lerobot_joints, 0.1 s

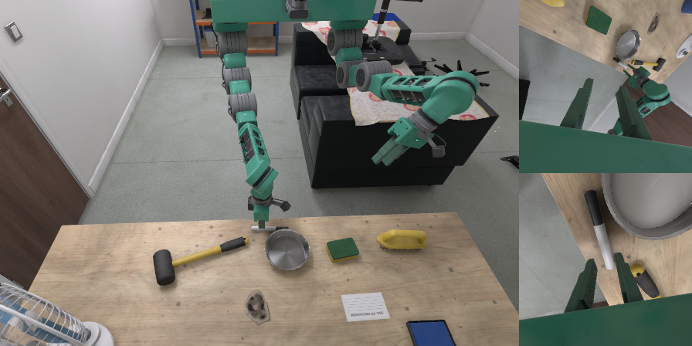R joints -9 47 24 26 140 119 62, 654 -133 46, 0 0 -100, 100 -6 0, 31. L joints 7 61 41 16 146 154 140, 648 204 331, 5 -48 -88, 30 -83 47, 40. Torso joints 327. Base. Camera 1216 -149 908, -68 1 -73, 3 100 -1
{"right_j1.pos": -8.9, "right_j2.pos": 46.8, "right_j3.pos": 24.2, "right_j4.pos": 25.7, "right_j5.pos": 139.7, "right_j6.pos": 119.1, "right_j7.pos": 62.1, "right_grip.pos": 30, "left_j1.pos": 7.4, "left_j2.pos": 60.9, "left_j3.pos": 41.0, "left_j4.pos": 16.0, "left_j5.pos": 146.4, "left_j6.pos": 154.3, "left_j7.pos": 139.7, "left_grip.pos": 39, "t1.pos": 327.1, "forward.pos": 0.0, "left.pos": 0.0, "turn_left.pos": 0.0}

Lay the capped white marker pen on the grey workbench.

{"right_j1.pos": -8.5, "right_j2.pos": 40.6, "right_j3.pos": 34.8, "right_j4.pos": 27.8, "right_j5.pos": 133.1, "right_j6.pos": 129.8, "right_j7.pos": 55.2, "right_grip.pos": 60, "left_j1.pos": 7.4, "left_j2.pos": 60.9, "left_j3.pos": 41.0, "left_j4.pos": 16.0, "left_j5.pos": 146.4, "left_j6.pos": 154.3, "left_j7.pos": 139.7, "left_grip.pos": 39, "t1.pos": 327.1, "forward.pos": 0.0, "left.pos": 0.0, "turn_left.pos": 0.0}
